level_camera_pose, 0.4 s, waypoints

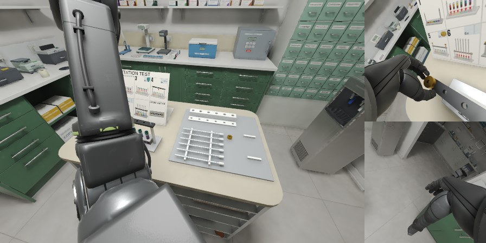R 495 286 -142, 1 100 0, 99 -1 13, 81, tips 13 -10 103, 18 89 104, 3 90 105, -11 90 102, -24 88 86. L -380 380 515, 0 100 -1, 71 -1 -70, 33, tips 12 -16 105, 20 -62 105, 5 -62 105, -8 -34 56, -18 -33 50. Base. Head 54 41. Camera 1403, 0 65 76, 100 0 0
R624572215501600500599499513081t500500500i500500500m500500500r500500500l500500500 L405595379500600499571499430033t500500500i500500500m500500500r500500500l500500500 B500500500 E500500

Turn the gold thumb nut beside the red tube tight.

R624571214500600500599500513081 L405595379500600499576500435032r500500499l500500499
